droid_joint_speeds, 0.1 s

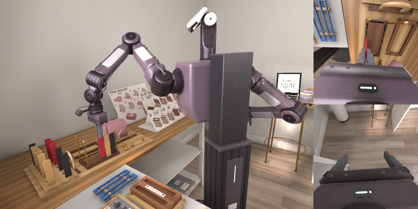R joints -49 31 12 126 25 -60 51, 322 -478 -6, 40 -55 -73, -81 -59 0, 110. L joints 132 12 98 127 51 22 65, 178 532 156, 0 0 -100, 88 47 0, 5. Torso joints 663. Base. Camera -721 499 542, 92 -28 -27, -31 -95 -6

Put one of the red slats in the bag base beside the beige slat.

[0.00, 0.00, 0.00, 0.00, 0.00, 0.00, 0.00, 0.00, -0.03, 0.02, 0.08, -0.01, -0.02, -0.06, 0.03, 1.00, 0.000, 0.000, 0.000, 0.00]
